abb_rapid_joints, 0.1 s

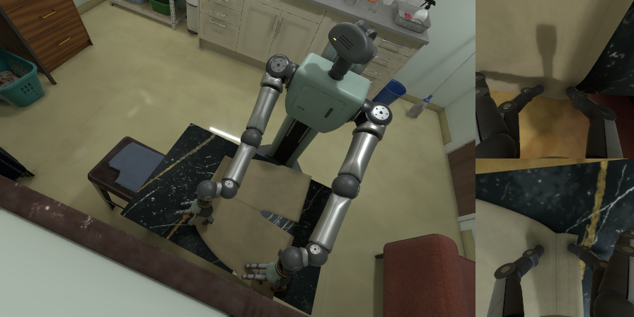R joints 56 -10 -2 45 60 -84 32, 759 -190 734, 25 2 -97, 10 -99 0, 38, tips 0 -27 145, 23 100 132, 0 29 146, -23 103 129. L joints 72 5 -32 20 -48 -55 -24, 825 193 734, 37 4 -93, -10 100 0, 36, tips 0 28 145, 23 -103 129, 0 -26 146, -23 -103 129. Torso joints 582. Base. Camera 952 -46 1709, -50 -14 -85, -50 85 15
T_ROB_R: MoveAbsJ [56.0,-9.7,-1.6,45.4,59.6,-84.3,32.4], vmax, fine, tool0;
T_ROB_R: g_MoveTo 37.8;
T_ROB_R: Set_thumb [0.0,-26.9,145.3];
T_ROB_R: Set_index [23.0,100.0,131.5];
T_ROB_R: Set_middle [0.0,28.6,146.4];
T_ROB_R: Set_ring [-23.0,102.5,129.2];
T_ROB_L: MoveAbsJ [72.2,4.9,-32.4,19.7,-47.8,-54.9,-24.4], vmax, fine, tool0;
T_ROB_L: g_MoveTo 36.0;
T_ROB_L: Set_thumb [0.0,27.9,145.0];
T_ROB_L: Set_index [23.0,-102.6,129.1];
T_ROB_L: Set_middle [0.0,-25.8,146.4];
T_ROB_L: Set_ring [-23.0,-102.6,129.1];
Set_torso [581.8];
Set_base [0.0,0.0,0.0];

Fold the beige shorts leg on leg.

T_ROB_R: MoveAbsJ [56.0,-10.1,-1.0,44.8,59.1,-83.8,32.9], vmax, fine, tool0;
T_ROB_R: g_MoveTo 27.5;
T_ROB_R: Set_thumb [0.0,-20.9,144.8];
T_ROB_R: Set_index [23.0,103.5,129.0];
T_ROB_R: Set_middle [0.0,24.4,146.5];
T_ROB_R: Set_ring [-23.0,102.4,129.3];
T_ROB_L: MoveAbsJ [72.3,4.4,-32.2,18.7,-46.9,-54.7,-25.2], vmax, fine, tool0;
T_ROB_L: g_MoveTo 26.7;
T_ROB_L: Set_thumb [0.0,23.3,144.8];
T_ROB_L: Set_index [23.0,-102.5,129.2];
T_ROB_L: Set_middle [0.0,-22.2,146.4];
Set_base [0.1,-0.1,0.0];
